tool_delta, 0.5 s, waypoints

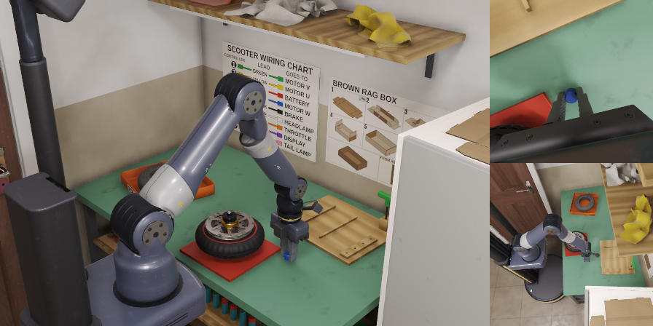R 114 1037 1458, 0 100 0, 61 0 -79, 23. Base. Camera 1060, 0 45 89, 100 1 0

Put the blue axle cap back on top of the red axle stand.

R466453410500501481477 B500500500
